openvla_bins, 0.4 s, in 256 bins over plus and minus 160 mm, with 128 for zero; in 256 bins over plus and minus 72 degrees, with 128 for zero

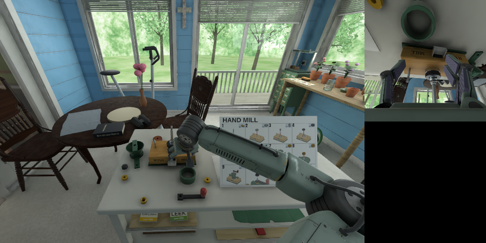R 0 149 642, -11 50 86, -98 11 -19, 90. Base. Camera 551, 0 -87 -50

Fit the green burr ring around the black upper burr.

144 163 113 128 127 128 190 128 128 128
